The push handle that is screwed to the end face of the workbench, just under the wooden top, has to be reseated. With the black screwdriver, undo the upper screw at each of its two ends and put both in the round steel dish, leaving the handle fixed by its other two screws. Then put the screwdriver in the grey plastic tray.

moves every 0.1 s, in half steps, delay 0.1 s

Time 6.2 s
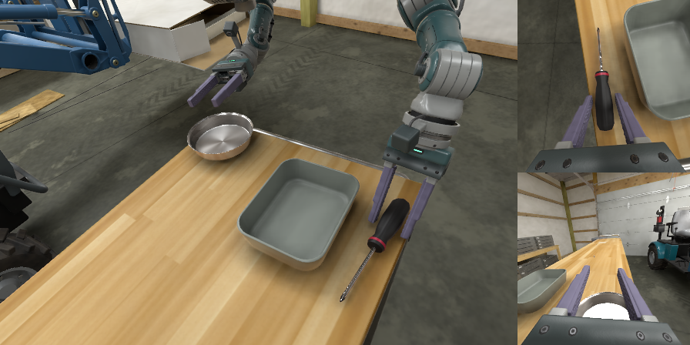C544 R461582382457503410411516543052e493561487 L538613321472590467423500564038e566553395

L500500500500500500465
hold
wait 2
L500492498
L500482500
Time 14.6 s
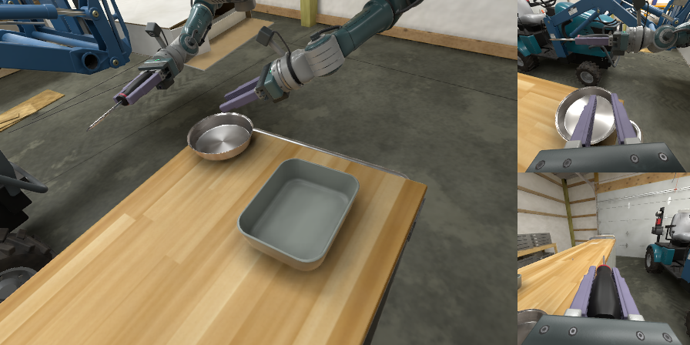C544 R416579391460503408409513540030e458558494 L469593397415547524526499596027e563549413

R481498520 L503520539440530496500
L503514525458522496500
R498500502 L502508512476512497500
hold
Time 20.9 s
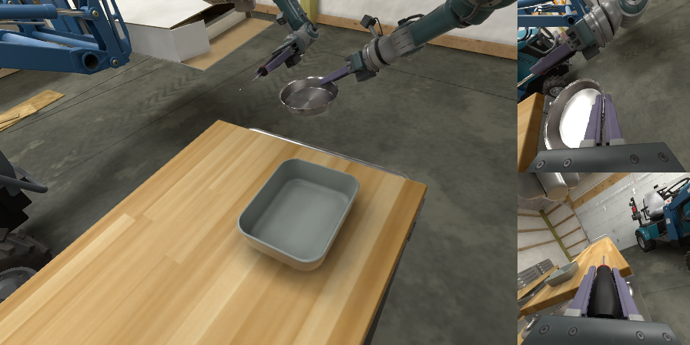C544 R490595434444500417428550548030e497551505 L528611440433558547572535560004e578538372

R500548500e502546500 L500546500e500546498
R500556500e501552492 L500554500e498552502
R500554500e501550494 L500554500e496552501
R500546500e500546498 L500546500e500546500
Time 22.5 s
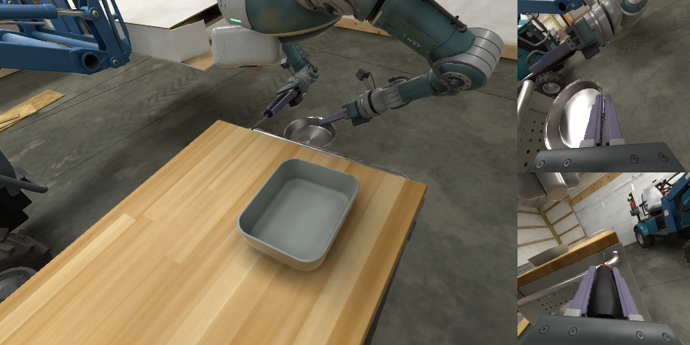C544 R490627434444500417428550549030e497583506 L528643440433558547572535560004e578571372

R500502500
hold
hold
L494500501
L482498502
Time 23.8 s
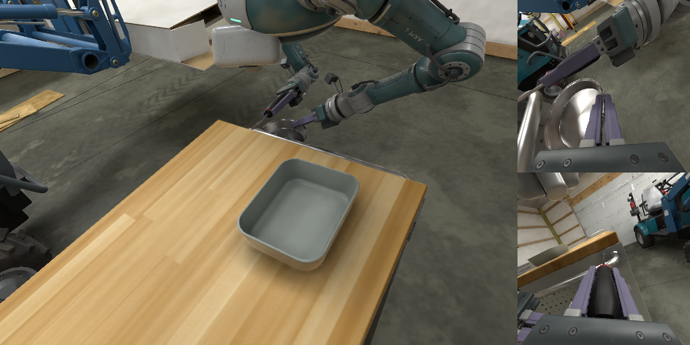C544 R490627434444500417428550548030e497583506 L506643440433557547572535560004e579572386

L445500489
L460500485
L478498485
L487500488
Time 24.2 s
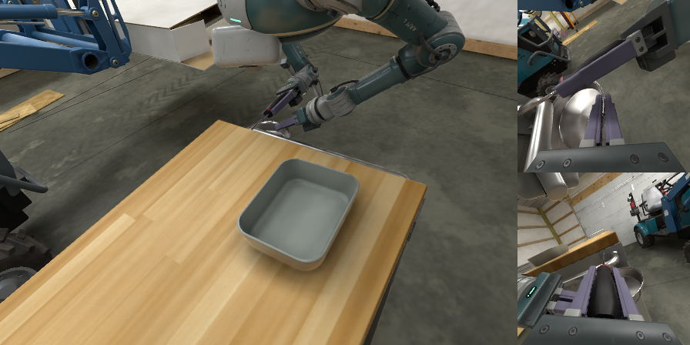C544 R490627434444500417428550549030e497583506 L495643439433558547572535560004e577573401

L495498493
hold
hold
hold
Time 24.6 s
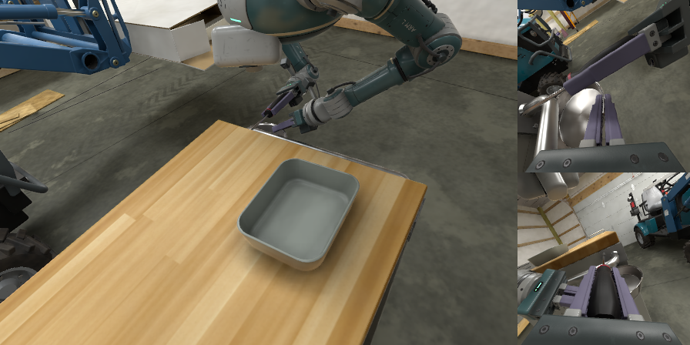C544 R490627434444500417428550548030e497583506 L493643437433558547572535560004e576574401

R497500496
R493502491
R486502484
R485502480
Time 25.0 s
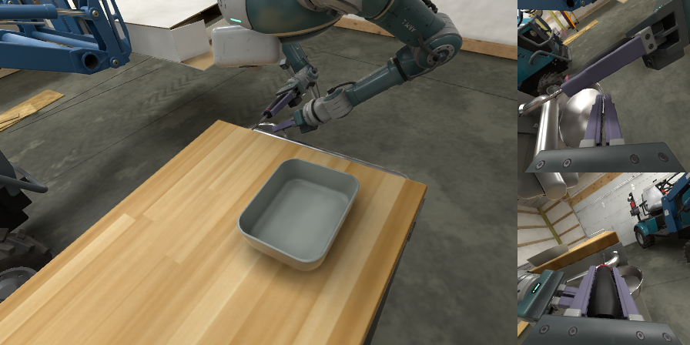C544 R489627433444500417428550548030e497583505 L493643437433558547572535560004e576574401

R486502482
R492500487
hold
R498500498
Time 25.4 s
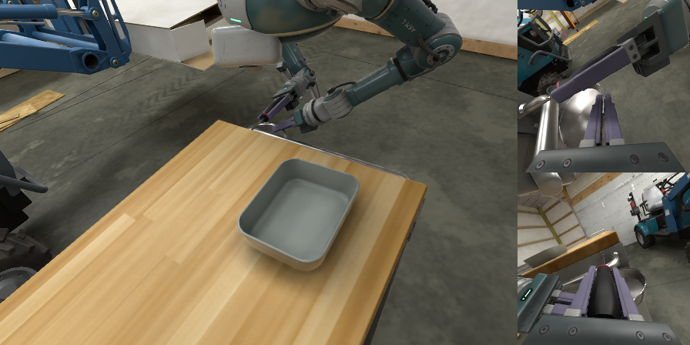C544 R486627430444500417428550548030e496584505 L493643437433558547572535560004e576574401

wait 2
R498500498
R497500496
R495500493
R493500491502502500500
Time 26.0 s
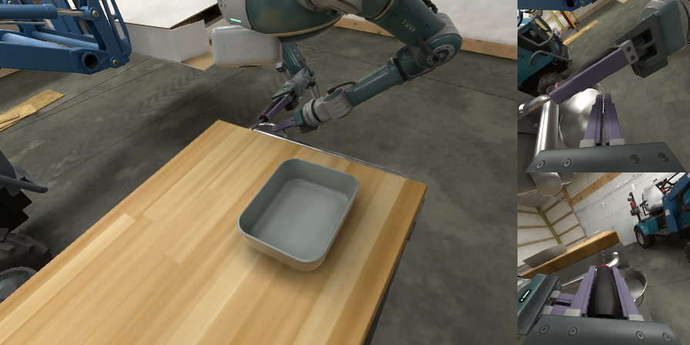C544 R486627429444500417428550548030e496584505 L493643437433558547572535560004e576574401

R491498491
R489500489
hold
hold
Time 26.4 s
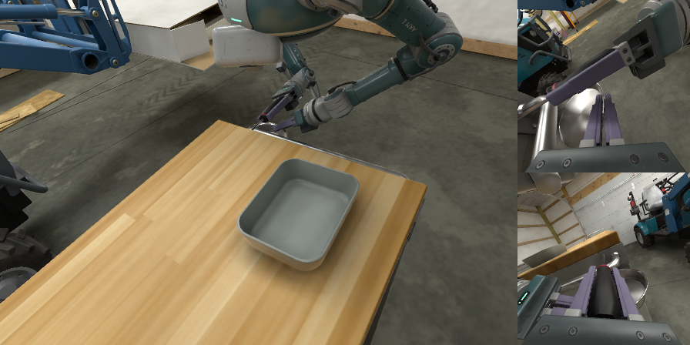C544 R486627429444501417428550549030e496584505 L494643438433558547572535560004e576574401

R491500489508502513500
R493502489515502524500
R493502489513502522500
hold
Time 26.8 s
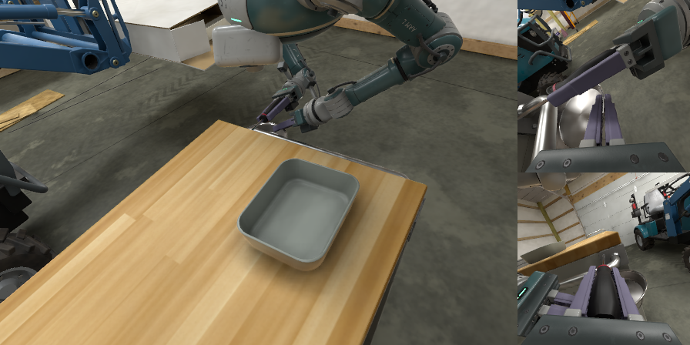C544 R486627429444500417425542551030e496584504 L494643438433558547572535560004e576574401

hold
hold
R490500487
R487500480
R483500478
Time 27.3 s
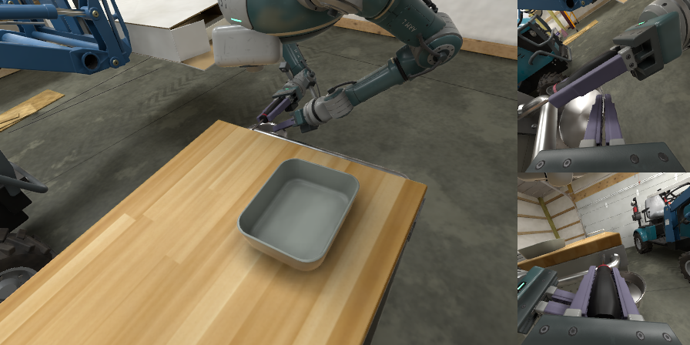C544 R486628429443500418424538552030e497584504 L494643438433558547572535560004e576574401

R481500473505500507500
R481500473519500527500
R481500473534500551500e498502498
R481498473544500566500e498504498
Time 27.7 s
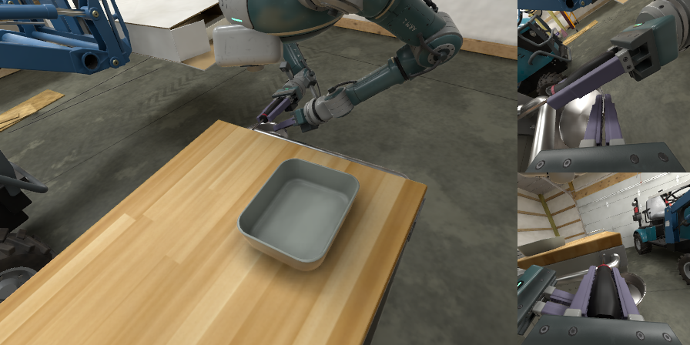C544 R486628429444501417422532554030e497584504 L494643438433558547572535560004e576574401

R481498473547500573500e494506497
R481498473549500575500e498504498
R481498473543500568500e499504496
R483498474528500546500
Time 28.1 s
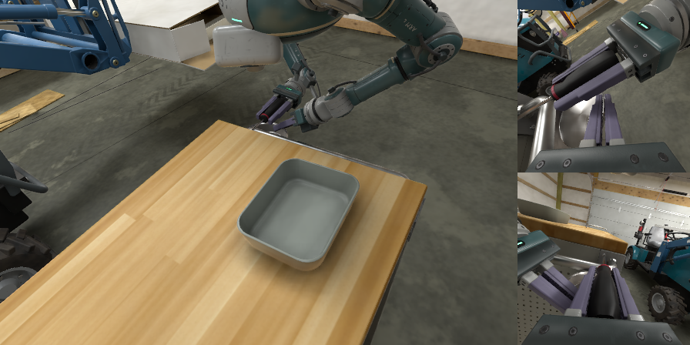C544 R486628429443501418419478555030e497584504 L494643438433558547572535560004e576574401

hold
hold
hold
R490498483
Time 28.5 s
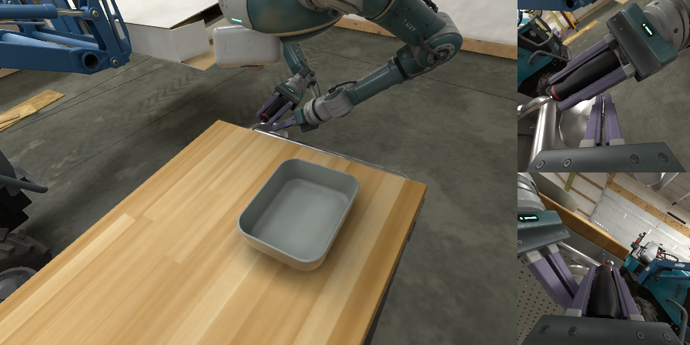C544 R486628429443501418426456551030e497584504 L494643438433558547572535560004e576574401

R495498491503498506500
R497498494521498537500e494502501
R497498494543498568500e492504499
R497498492559500591500
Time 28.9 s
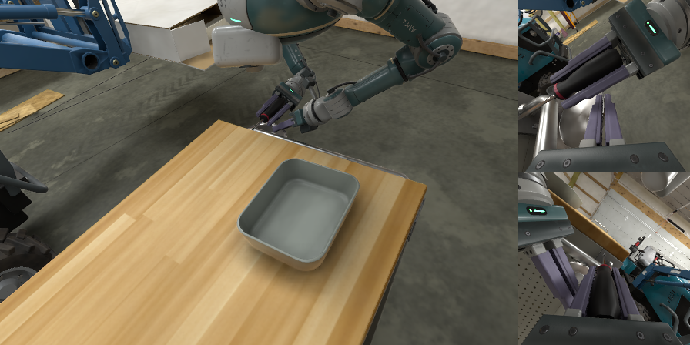C544 R486628429443501418433442546030e497584505 L493643437433558547572535560004e576574401

R499496492562500595500e498502500
R499498492562498595500e496502499
R499498492562498593500e494502501
R499500492562496593500
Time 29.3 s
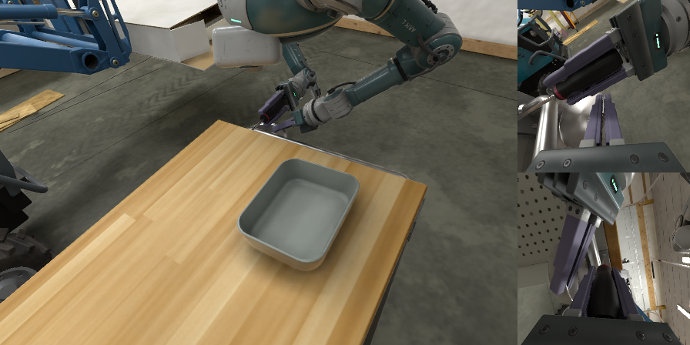C544 R486627429443500418484402511030e497584504 L493643438433558547572535560004e576574401

R499500492562498595500
R499500492564498595500
R499500492561498589500
R499502492541498558500
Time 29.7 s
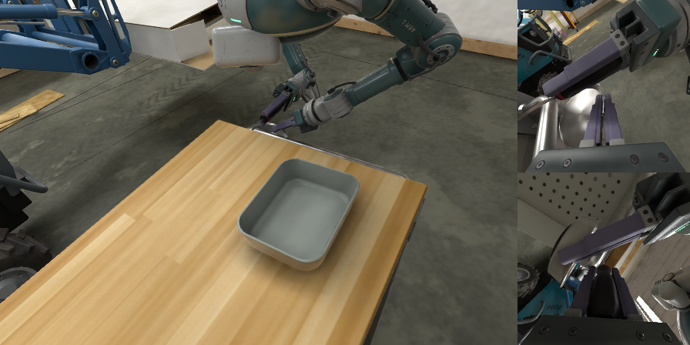C544 R486627429443499418543415470030e499583504 L493643438433558547572535560004e576574401

R499502492519498525500
hold
hold
R499502492502498500500
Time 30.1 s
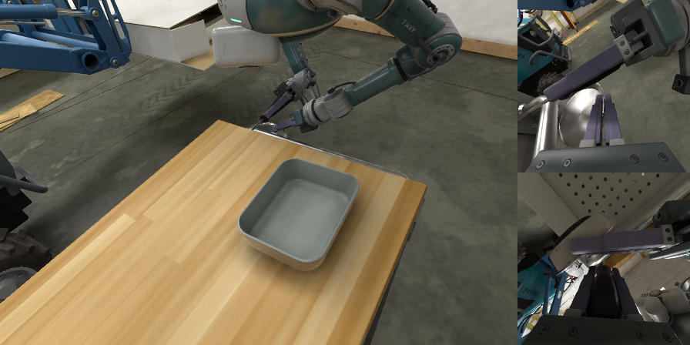C544 R486627429443500418558429460030e501582504 L493643438433558547572535560004e576574401

hold
hold
R500500500
R501500506497498492500
R503500508475498460500
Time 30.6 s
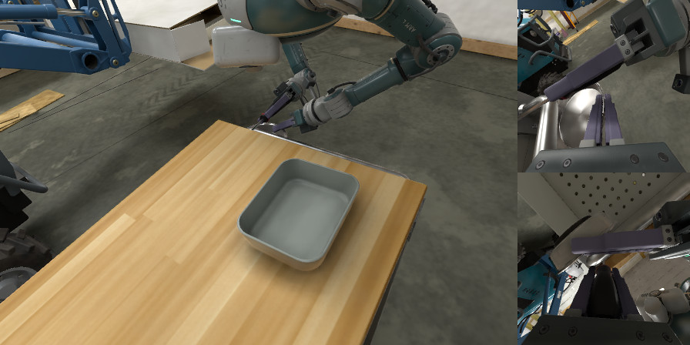C544 R486627429443500418558429460030e501582504 L493643437433558547572535560004e576574401

R503502506451500425500
R500502502436500405500
R498502500433500398500
R500500500433500398500
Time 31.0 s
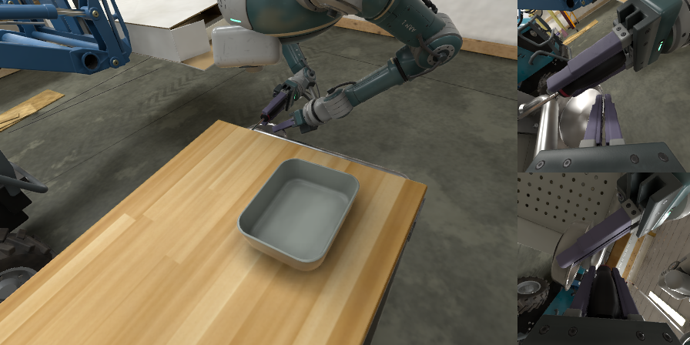C544 R486627430443500418515402489030e498583505 L493643437433558547572535560004e576574401

R502500500431500398500
R502500500431500398500
R500500498433500398500
R500500498433500396500
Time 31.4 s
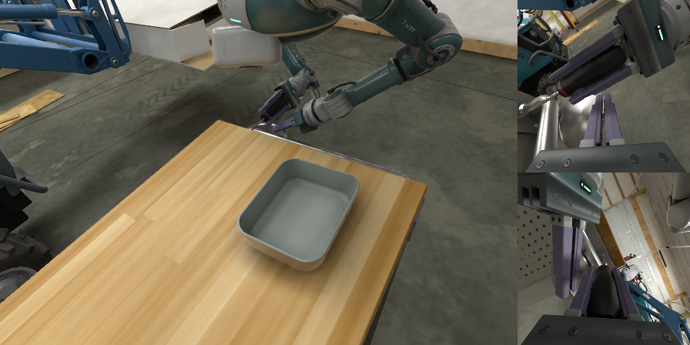C544 R486628430444500417450420534030e494585504 L493643437433558547572535560004e576574401

R500500498433500398500
R502500500433500398500
R502500498431500398500
R502500500431500396500
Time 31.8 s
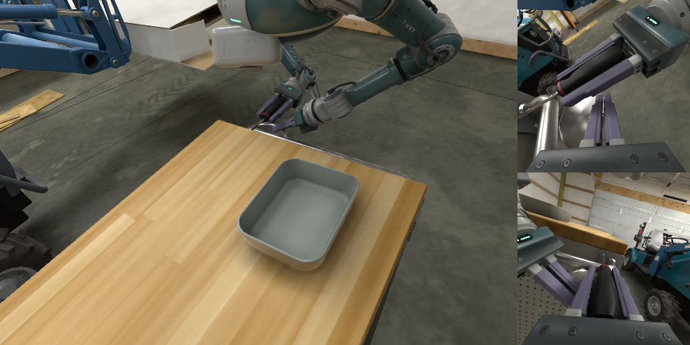C544 R487628430444500417418491556030e490587503 L493643437433558547572535560004e576574401

R500500498433500396500
R500498500433500396500
R500498500433502398500
R500498500433502398500
